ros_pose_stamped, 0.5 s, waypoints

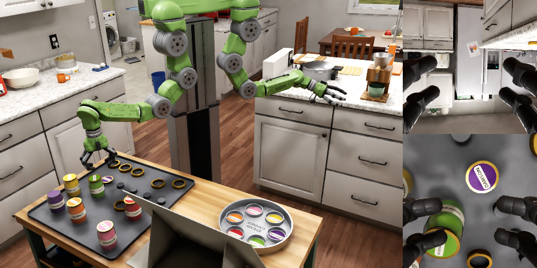R 122 -589 104, 0 -1 -100, 3 100 -1, 48, tips 19 -32 130, 18 32 131, -18 32 130, -18 -32 130. L 328 635 167, 77 54 -35, -58 82 0, 67, tips 18 42 147, 18 -42 147, -18 -42 147, -18 42 147. Base. Camera 1420 -846 883, -77 44 -46, 52 85 -5
right_pose: {position: {x: 0.1216, y: -0.5886, z: 0.1035}, orientation: {x: 0.014, y: 1.000, z: -0.006, w: 0.002}}
right_gripper: {position: 0.0482}
right_thumb: {thumb_x: 0.0187, thumb_y: -0.0320, thumb_z: 0.1301}
right_index: {index_x: 0.0184, index_y: 0.0322, index_z: 0.1307}
right_middle: {middle_x: -0.0184, middle_y: 0.0323, middle_z: 0.1304}
right_ring: {ring_x: -0.0184, ring_y: -0.0316, ring_z: 0.1303}
left_pose: {position: {x: 0.3284, y: 0.6354, z: 0.1666}, orientation: {x: -0.247, y: 0.783, z: 0.173, w: 0.544}}
left_gripper: {position: 0.0674}
left_thumb: {thumb_x: 0.0184, thumb_y: 0.0416, thumb_z: 0.1470}
left_index: {index_x: 0.0184, index_y: -0.0418, index_z: 0.1468}
left_middle: {middle_x: -0.0184, middle_y: -0.0418, middle_z: 0.1468}
left_ring: {ring_x: -0.0184, ring_y: 0.0418, ring_z: 0.1468}
base: {forward: 0.0000, left: 0.0000, turn_left: 0.000}

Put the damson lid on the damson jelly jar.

right_pose: {position: {x: 0.1007, y: -0.5683, z: 0.0508}, orientation: {x: 0.055, y: 0.999, z: 0.001, w: -0.002}}
right_thumb: {thumb_x: 0.0186, thumb_y: -0.0320, thumb_z: 0.1301}
right_index: {index_x: 0.0184, index_y: 0.0323, index_z: 0.1308}
right_middle: {middle_x: -0.0184, middle_y: 0.0323, middle_z: 0.1302}
right_ring: {ring_x: -0.0184, ring_y: -0.0317, ring_z: 0.1303}
left_pose: {position: {x: 0.3285, y: 0.6350, z: 0.1667}, orientation: {x: -0.247, y: 0.783, z: 0.173, w: 0.545}}
left_gripper: {position: 0.0676}
left_thumb: {thumb_x: 0.0184, thumb_y: 0.0422, thumb_z: 0.1470}
left_index: {index_x: 0.0184, index_y: -0.0419, index_z: 0.1469}
left_middle: {middle_x: -0.0184, middle_y: -0.0419, middle_z: 0.1469}
left_ring: {ring_x: -0.0184, ring_y: 0.0419, ring_z: 0.1468}
